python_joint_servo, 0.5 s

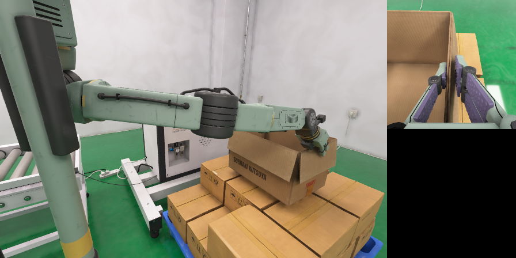R joints 85 85 -98 46 -98 29 12, 689 -738 198, 56 -55 -61, -70 -72 1, 13. Torso joints 536. Camera -87 -404 500, 92 23 -31, 24 -97 1
arm.servo_j([1.476, 1.485, -1.719, 0.802, -1.706, 0.504, 0.213])
arm.gripper.move(0.013)
torso.move(0.536)

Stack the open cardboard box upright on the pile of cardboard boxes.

arm.servo_j([1.481, 1.429, -1.696, 0.779, -1.670, 0.457, 0.140])
arm.gripper.move(0.000)
